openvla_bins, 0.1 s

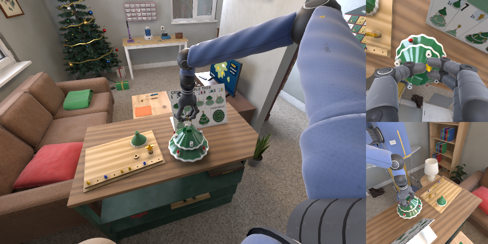R 24 -15 913, 0 76 65, 82 -37 44, 0, tips 0 -13 158, 15 9 159, -15 11 160. Camera 785, 0 -76 -65

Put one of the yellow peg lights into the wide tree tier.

126 131 134 128 128 128 0 128 128 128 128 128 128 128 128 128
